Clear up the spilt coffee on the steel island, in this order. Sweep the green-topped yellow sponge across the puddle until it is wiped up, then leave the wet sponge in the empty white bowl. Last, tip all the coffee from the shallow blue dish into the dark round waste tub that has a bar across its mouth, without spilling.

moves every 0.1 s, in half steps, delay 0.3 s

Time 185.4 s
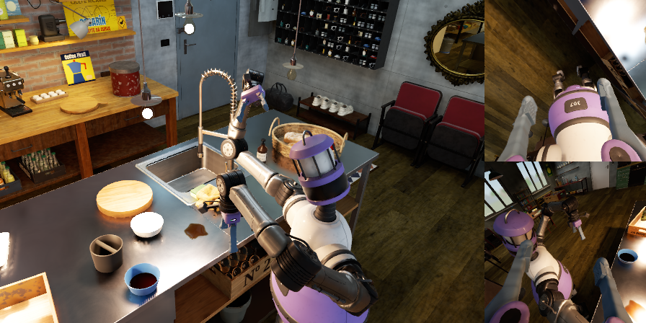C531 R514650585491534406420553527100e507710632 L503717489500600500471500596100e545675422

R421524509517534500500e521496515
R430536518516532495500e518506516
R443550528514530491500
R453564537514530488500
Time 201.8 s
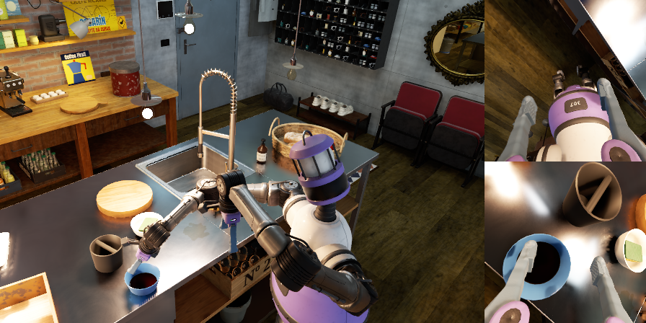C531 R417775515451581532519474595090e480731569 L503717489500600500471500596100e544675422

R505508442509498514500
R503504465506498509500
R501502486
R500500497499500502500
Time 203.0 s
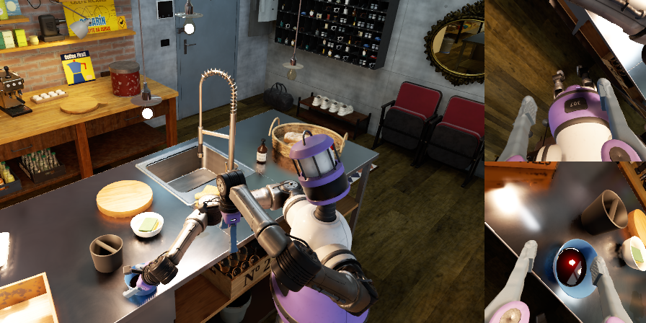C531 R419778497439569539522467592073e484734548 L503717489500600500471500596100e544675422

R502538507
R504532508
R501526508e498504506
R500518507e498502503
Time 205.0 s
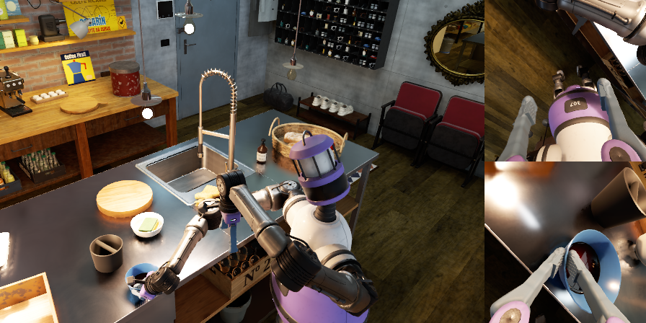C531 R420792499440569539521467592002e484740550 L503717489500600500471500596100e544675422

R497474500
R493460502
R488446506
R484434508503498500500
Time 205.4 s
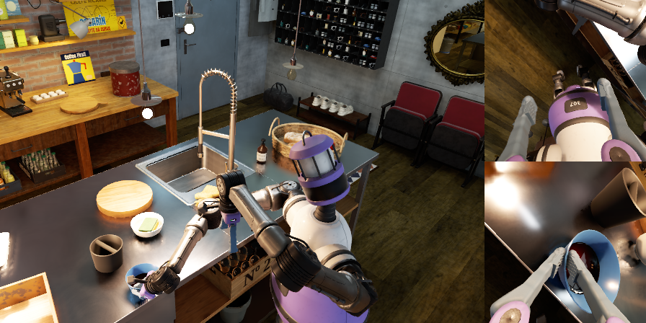C531 R420790499439570538522468592002e484739551 L502717489500600500471500596100e544676422

R479426509
R473426513503498500500
R464432516502498501500
R458440517499494504500
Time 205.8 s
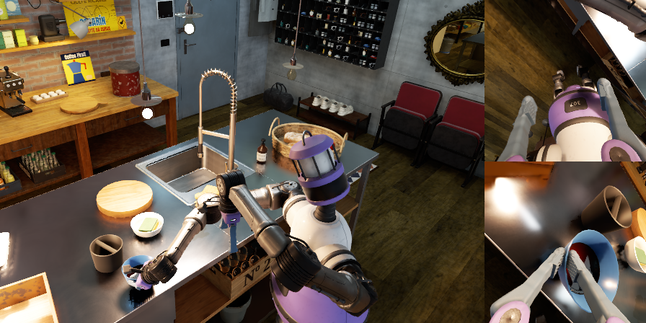C531 R416777500439570538521468592002e483733552 L502717489500600500471500596100e545675422

R449454520495492506500
R438466524492488507500
R429478530490486510500
R423484531488484513500
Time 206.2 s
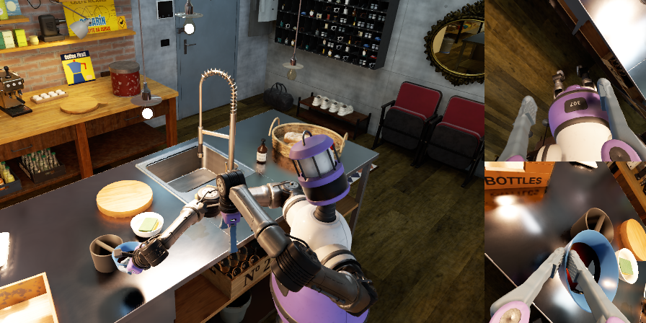C531 R406764504436569534518471594002e482727555 L503717489500600500471500596100e544675422

R423488531488484513500
R424490529488484513500e497502528
R434490523489486512500e498502516
R446490520491488509500e500504510
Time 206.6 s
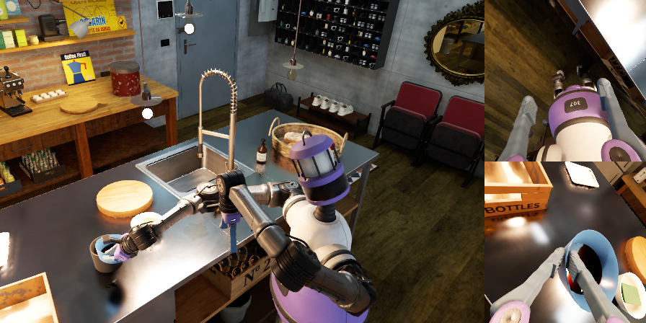C531 R390761511428566520509481598002e481727562 L502717489500600500471500596100e545675422

R465492514495490506500e498502506
R480494507496494505500
R492496501
R499496502502500501500
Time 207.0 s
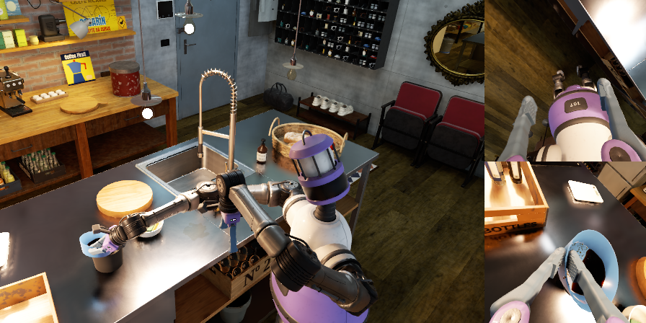C531 R377760516422562508501489599002e481728564 L502717489500600500471500596100e544675422

hold
hold
hold
hold
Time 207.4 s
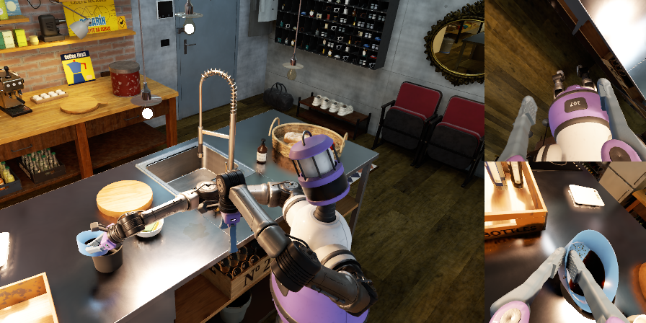C531 R376759516421561506500490600002e481728565 L502717489500600500471500596100e544676422

hold
R504496498
hold
hold
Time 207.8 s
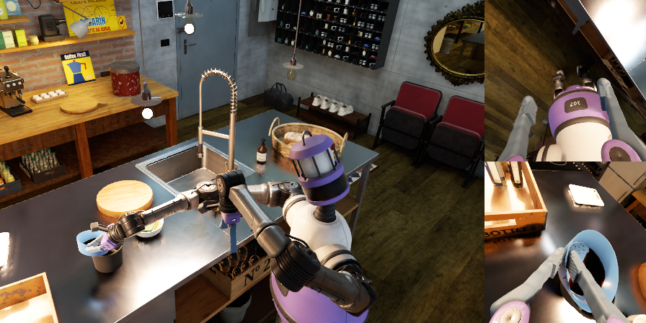C531 R376759516421562506500490600002e481728565 L502717489500600500471500596100e544676422

R500496500
hold
hold
R504494501499500504500
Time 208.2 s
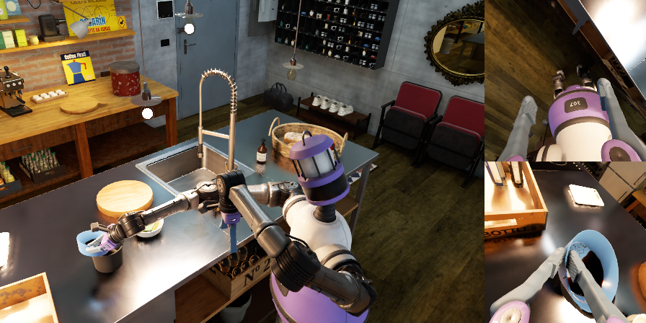C531 R376759516421562506501490600002e481728564 L502717489500600500471500596100e544676422

R503492502494500508500
R502490507489500512500
R505488506484500515500
R507488508481502516500
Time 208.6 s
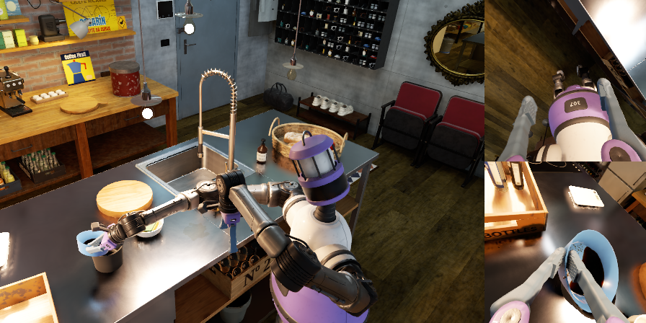C531 R376759516420559505501493600002e480728567 L502717489500600500471500596100e544676422

R507490508479500515500
R507492508483500513500
R505492506485500511500
R505490506487500511500
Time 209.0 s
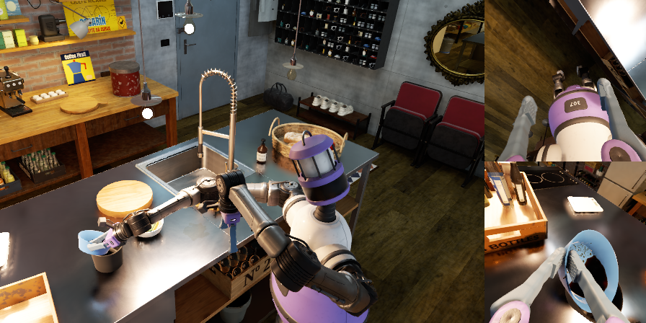C531 R377757518414550497501508600002e480731578 L502717489500600500471500596100e544676422

R505490506489500509500
R505492506489500509500
R505490506489500509500
R507490508489500509500
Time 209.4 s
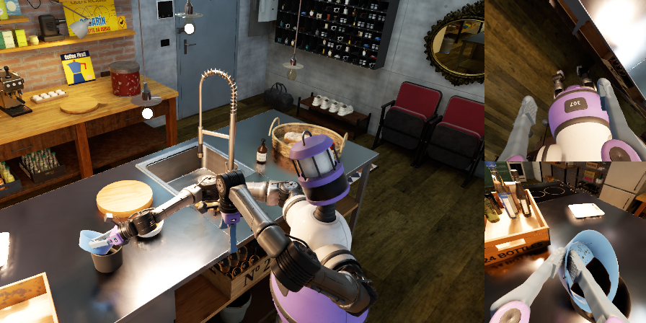C531 R378756519410543492500519598002e481733584 L502717489500600500471500596100e544676422

R507490508489500509500
R506492509487500511500
R506490509487500511500
R506490509489500509500
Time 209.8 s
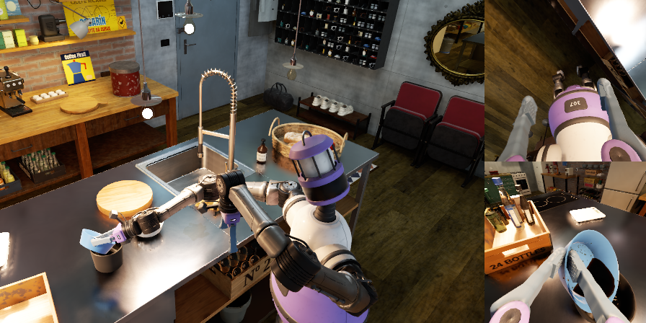C531 R379754521408536488499529596002e481735589 L502717489500600500471500596100e544676422

R509490509489500509500
R509490509487500511500
R507492510487500511500
R507492510486500512500
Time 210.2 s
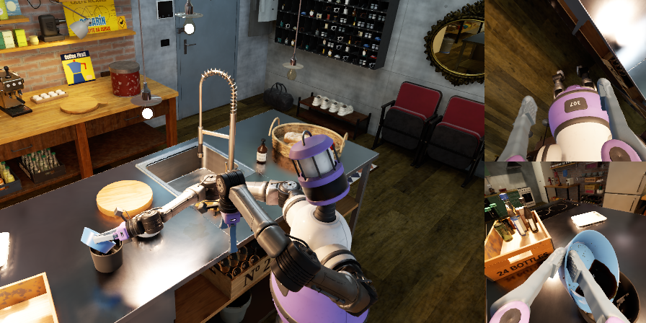C531 R381753523405529484497539592002e483738594 L502717489500600500471500596100e544676422

R508488513486500512500
R511490513485500511500
R509488514483500513500
R511488513481500513500
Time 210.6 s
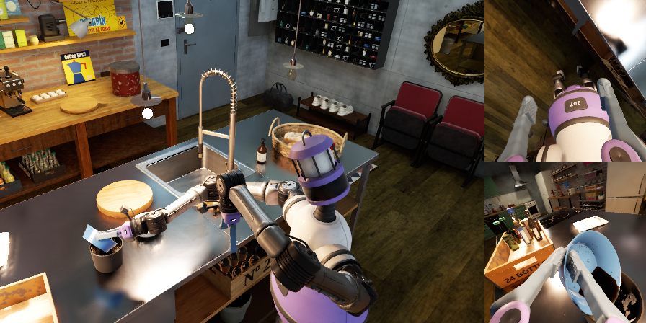C531 R382751525404519482493548587002e485742599 L502717489500600500471500596100e544676422

R511488515479500515500
R513490519478500516500
R515490521476500520500
R515490523473500520500e517534517
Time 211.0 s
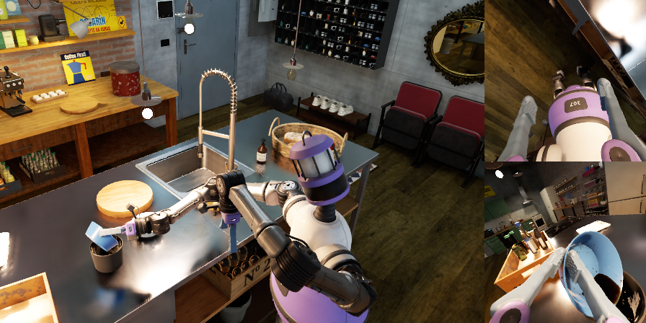C531 R384749528402507480488560579002e487747603 L502717489500600500471500596100e544676422

R517492525473500520500e520536517
R518492526472500522500e519536514
R518494526470500520500e520538510
R518494526470500520500e518538506
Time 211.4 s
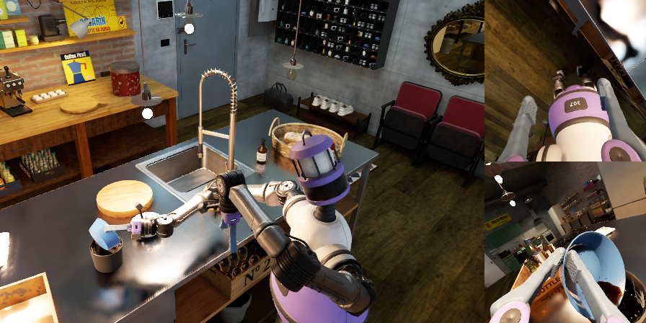C531 R388748533403490480479572566002e491755607 L502717489500600500471500596100e544675422

R517494525473500520500
R513496519479500515500
R509496511487502511500
R504496505492502507500
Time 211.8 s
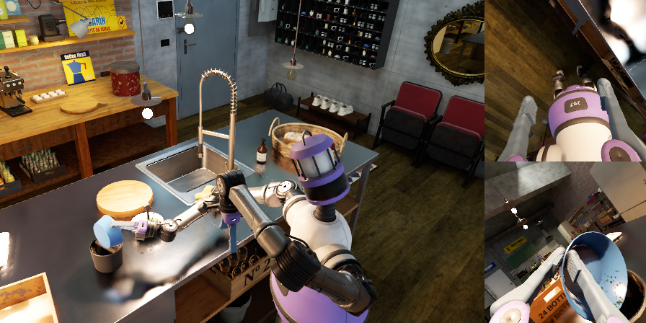C531 R392747539405472484468581549002e495763609 L502717489500600500471500596100e544676422

hold
R500496500
hold
hold
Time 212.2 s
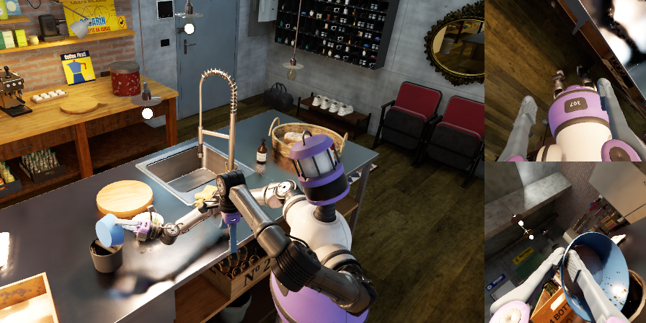C531 R392747541407467487464583543002e496765609 L502717489500600500471500596100e544675422

hold
R498496496504500498500
R494496491509500494500
R492494484517500490500
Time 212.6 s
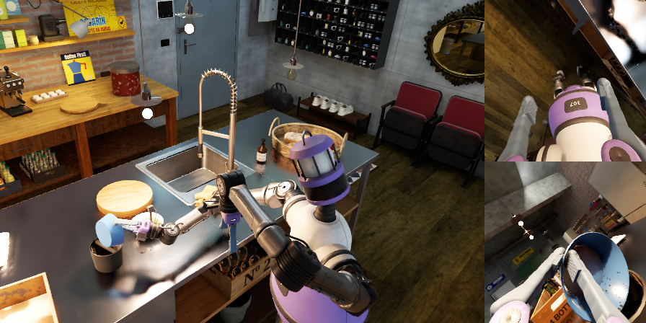C531 R393747541407467487464583543002e496765609 L503717489500600500471500596100e544675422

R486494478524500488500
R483492475528500486500
R484494474529498481500
R484494474529500481500
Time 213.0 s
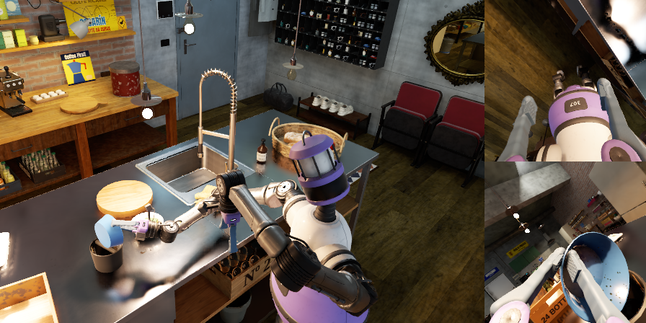C531 R390747537404476484471579553002e494761609 L503717489500600500471500596100e544675422

R484494474530500482500
R486496475530500482500
R485496477530500482500
R486498475531500481500
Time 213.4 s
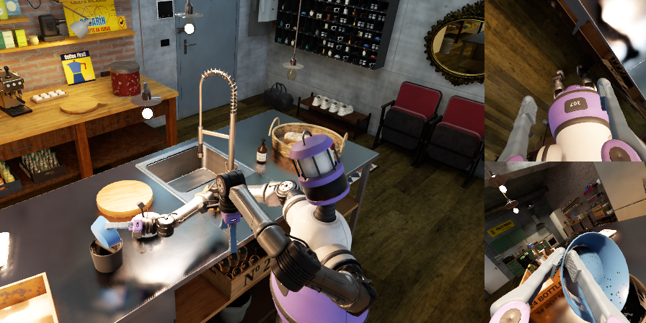C531 R387746532402494480482569570002e490752606 L503717489500600500471500596100e544675422

R486496475530500480500
R488496476529500481500
R490498480530500482500
R498502476530500482500
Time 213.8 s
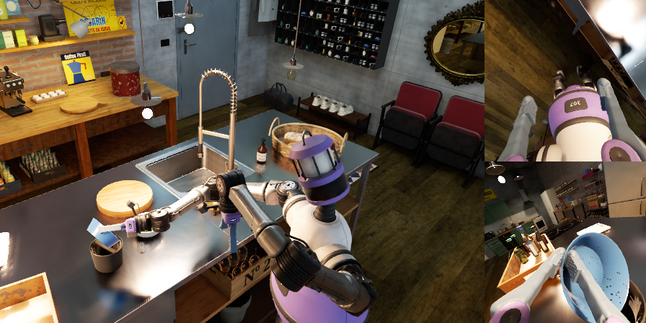C531 R383746526403514481491554584002e485742600 L502717489500600500471500596100e544675422

R510508473529502481500
R532516466528506478500e489464460
R550522462528508478500e491470459
R558524461528508478500
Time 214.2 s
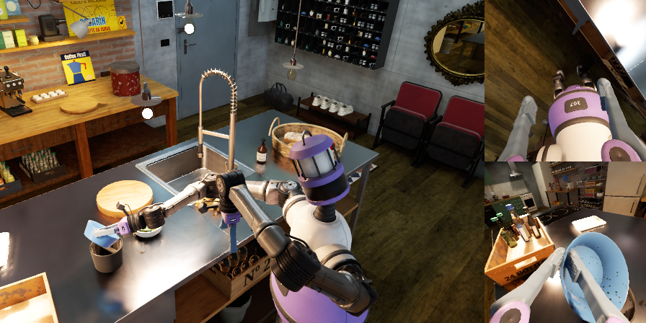C531 R382747521406532487499535594002e482734593 L502717489500600500471500596100e544675422

R560528462526510477500
R561526460525510479500
R561528460525510479500
R560530462526510477500
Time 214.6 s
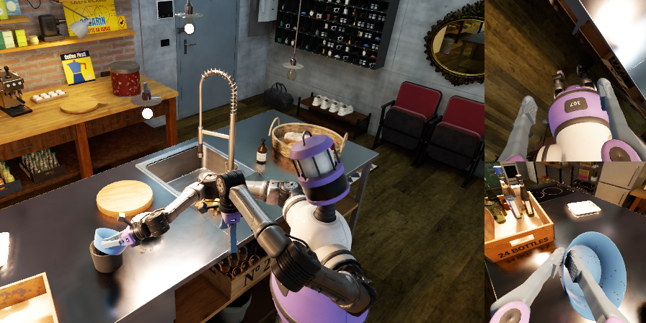C531 R394753513413549501509515598002e480730583 L503717489500600500471500596100e544676422

R559534464526510477500
R552548469524510480500
R546564477523508482500
R541580485523508482500
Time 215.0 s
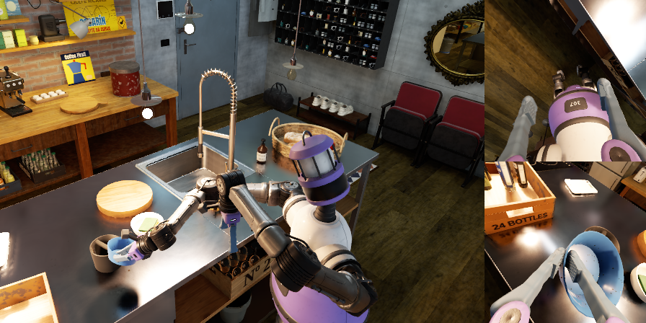C531 R407760504423561517517494598002e480728569 L503717489500600500471500596100e544676422

R537586487520508483500
R533580489519506484500
R526568492517504487500
R516552495509502491500
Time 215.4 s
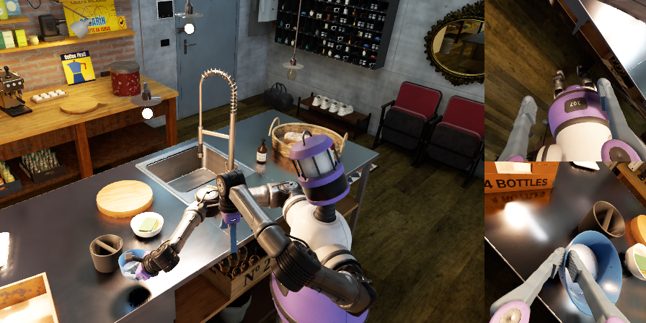C531 R416777500434567532522476595002e482735557 L503717489500600500471500596100e544676422

R508536499
R502520501503500500500
R502512501
hold
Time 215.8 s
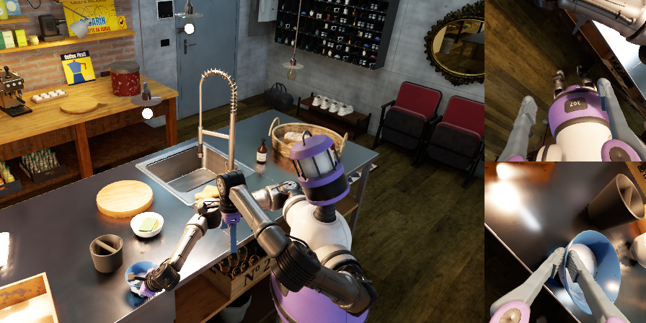C531 R420790499439569538522468592002e484741551 L503717489500600500471500596100e544676422

R501500498
hold
hold
R500500500500502500524
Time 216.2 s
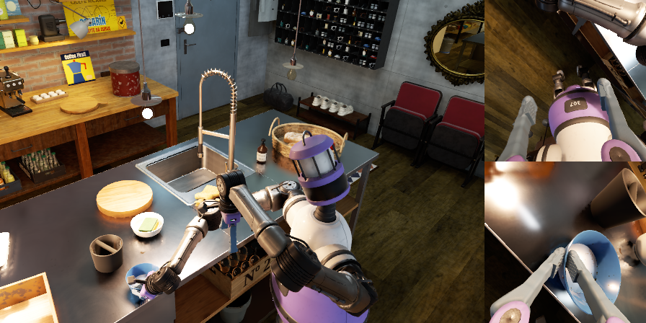C531 R420792499439569539521467592002e484742551 L503717489500600500471500596100e544676422

hold
hold
hold
R500498500
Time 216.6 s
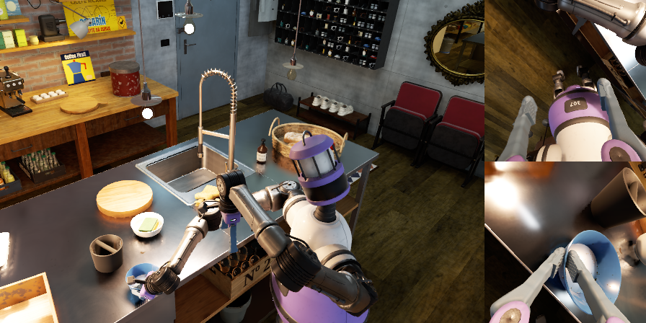C531 R420792499440569539522467592012e484742550 L503717489500600500471500596100e544676422

R500488497
R499476492
R497462488
R498452486e503470490
